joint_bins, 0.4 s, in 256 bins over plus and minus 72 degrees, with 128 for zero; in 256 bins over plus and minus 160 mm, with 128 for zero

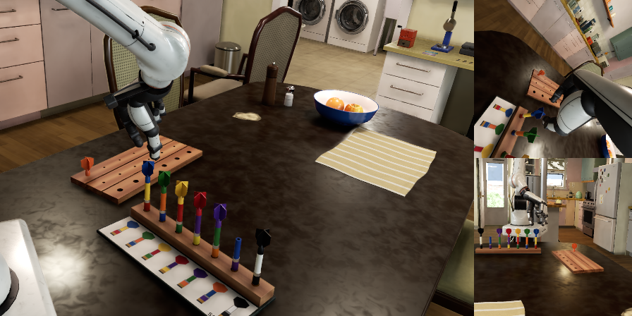R joints -15 -4 129 36 57 -138, 449 240 201, 27 6 -96, -17 99 1, 26, tips 22 34 177, 22 100 178, 9 62 105, -14 57 94, -30 55 85. Torso joints 460. Camera 102 -638 659, 50 74 -45, 85 -51 11

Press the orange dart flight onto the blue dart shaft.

108 142 114 122 135 122 48 128 128 128 128 128 128 128 128 128 128 128 128 128 128 128 128
